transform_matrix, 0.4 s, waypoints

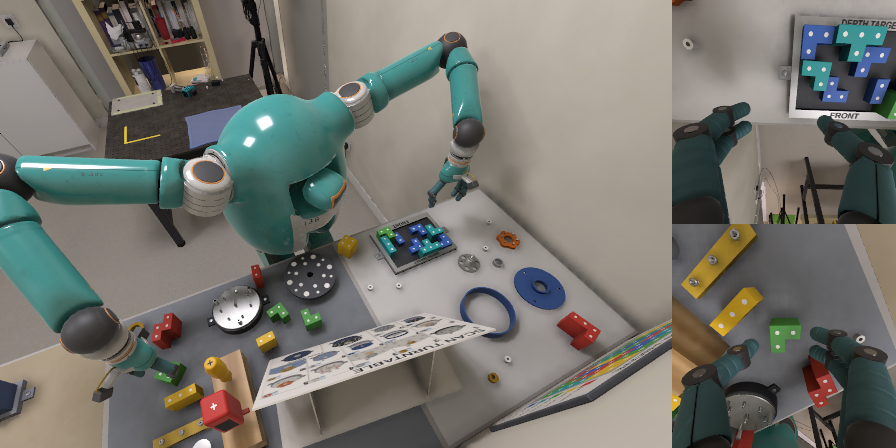R 184 -533 80, -1 -1 -100, -82 -58 1, 56, tips 0 -37 146, 12 36 147, -12 36 147. L 344 331 113, 0 0 -100, -35 -94 0, 74, tips 0 46 146, 12 -45 147, -12 -45 147. Base. Camera 597 -366 787, -47 44 -76, 69 72 -2
right matrix: 0.579 -0.816 -0.007 0.184 -0.816 -0.579 -0.013 -0.533 0.006 0.013 -1.000 0.080; gripper: 0.056; thumb: 0.000 -0.037 0.146; index: 0.012 0.036 0.147; middle: -0.012 0.036 0.147
left matrix: 0.936 -0.351 -0.001 0.344 -0.351 -0.936 0.000 0.331 -0.001 0.001 -1.000 0.113; gripper: 0.074; thumb: 0.000 0.046 0.146; index: 0.012 -0.045 0.147; middle: -0.012 -0.045 0.147
base: 0.000 0.000 0.000

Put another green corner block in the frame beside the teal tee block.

right matrix: 0.581 -0.814 -0.005 0.184 -0.814 -0.580 -0.015 -0.533 0.009 0.013 -1.000 0.076; gripper: 0.057; thumb: 0.000 -0.038 0.146; middle: -0.012 0.037 0.147
left matrix: 0.936 -0.351 -0.001 0.344 -0.351 -0.936 0.000 0.331 -0.001 0.001 -1.000 0.112; thumb: 0.000 0.047 0.146; index: 0.012 -0.044 0.147; middle: -0.012 -0.044 0.147
